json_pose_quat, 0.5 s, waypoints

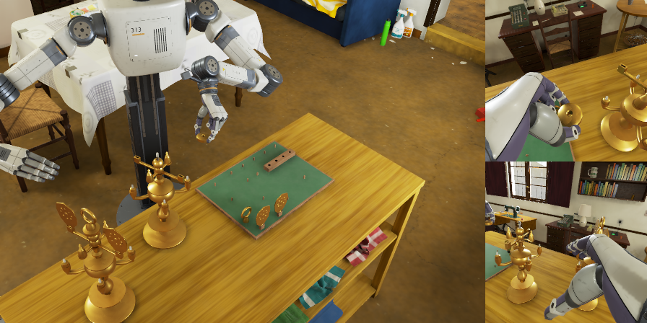R 550 -425 1178, 2 69 -72, 79 44 44, 96, tips 15 -12 123, 21 106 124, 4 106 125, -13 107 122, -28 104 102. L 536 66 1155, 20 -43 -88, -91 -41 0, 25, tips 16 -18 124, 15 -69 125, 7 -45 63, -10 -43 56, -22 -42 51. Base. Camera 1721 -324 2156, -68 31 -66, 38 93 4
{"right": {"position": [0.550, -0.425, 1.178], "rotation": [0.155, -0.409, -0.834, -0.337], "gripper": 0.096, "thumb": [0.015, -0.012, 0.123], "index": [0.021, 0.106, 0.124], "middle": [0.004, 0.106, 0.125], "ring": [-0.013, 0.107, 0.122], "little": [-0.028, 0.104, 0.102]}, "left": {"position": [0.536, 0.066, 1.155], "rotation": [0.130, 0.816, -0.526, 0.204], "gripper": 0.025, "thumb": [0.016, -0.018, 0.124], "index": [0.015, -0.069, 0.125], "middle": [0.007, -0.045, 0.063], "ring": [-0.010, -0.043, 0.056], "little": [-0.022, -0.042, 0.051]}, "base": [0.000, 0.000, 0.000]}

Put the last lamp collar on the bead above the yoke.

{"left": {"position": [0.599, -0.077, 1.220], "rotation": [0.162, 0.732, -0.636, 0.185], "gripper": 0.009, "thumb": [0.017, -0.033, 0.122], "index": [0.017, -0.055, 0.122], "little": [-0.021, -0.042, 0.051]}}
